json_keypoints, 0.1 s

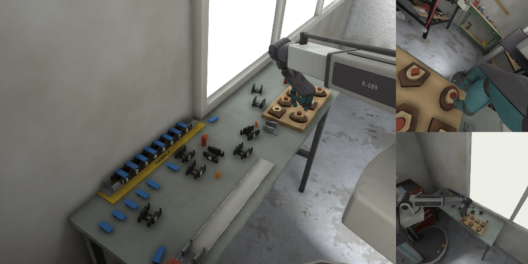R 561 -236 77, 0 0 -100, -97 -26 0, 11, tips 15 27 122, 15 68 123, 6 36 86, -8 31 78, -18 32 69. Base. Camera -45 686 761, 64 -46 -62, -59 -81 0
{"arm": {"points": [561.1, -236.4, 196.9, 575.4, -232.1, 76.8, 545.8, -240.1, 76.9], "thumb": [14.6, 26.7, 121.7], "index": [15.0, 68.5, 122.9], "middle": [6.4, 36.2, 86.0], "ring": [-8.5, 30.9, 77.6], "little": [-18.2, 32.0, 69.5]}, "base": [0.0, 0.0, 0.000]}

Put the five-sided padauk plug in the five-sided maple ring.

{"arm": {"points": [561.1, -236.4, 196.8, 591.3, -227.8, 76.7, 529.8, -244.5, 77.0], "thumb": [14.6, 5.4, 124.2], "index": [19.0, 91.4, 122.0], "middle": [4.4, 60.7, 113.3], "ring": [-8.5, 30.8, 77.2], "little": [-18.0, 32.0, 69.1]}, "base": [0.0, 0.2, 0.000]}
